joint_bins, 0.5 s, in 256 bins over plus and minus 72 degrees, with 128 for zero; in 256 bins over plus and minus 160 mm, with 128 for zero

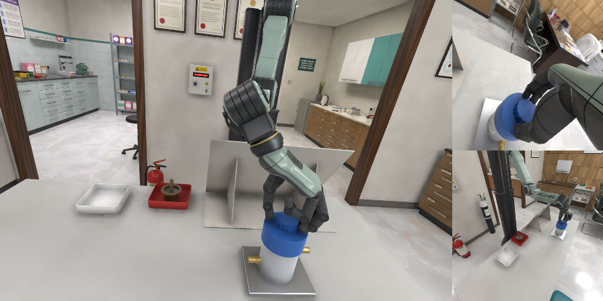R joints 17 35 62 36 -92 -81, 693 -59 160, 0 -1 -100, 39 92 -1, 53, tips 20 20 149, 31 92 150, 9 92 150, -13 49 80. Torso joints 837. Base. Camera 1063 -243 445, -93 9 -35, 5 99 10

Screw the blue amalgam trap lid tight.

128 131 122 129 126 121 118 128 128 128 128 128 128 128 128 128 128 128 128 128 128 128 128
